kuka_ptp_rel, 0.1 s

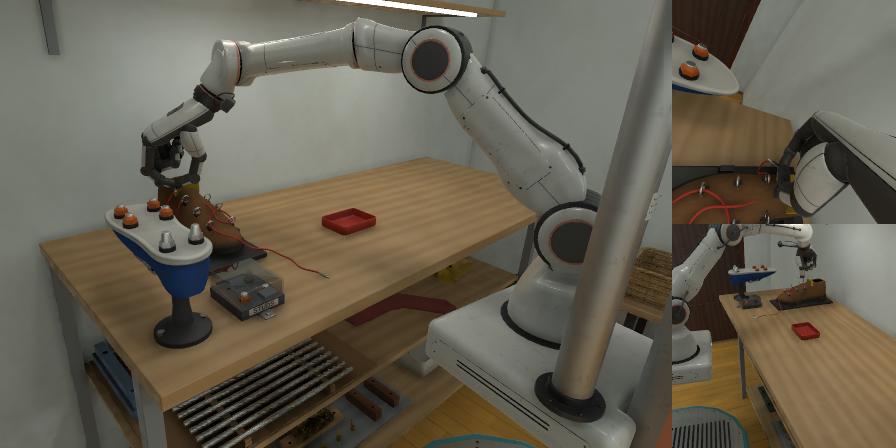R joints -29 40 60 8 58 -66, 699 450 133, 9 -5 -99, 38 92 -1, 0, tips 24 57 155, 27 74 157, 9 63 92, -14 60 82, -31 59 74. Torso joints 390. Base. Camera -268 726 445, 75 -55 -37, -58 -82 4

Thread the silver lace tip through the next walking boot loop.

PTP_REL {A1 -0.12, A2 -0.97, A3 1.46, A4 -0.95, A5 -0.07, A6 -5.07}
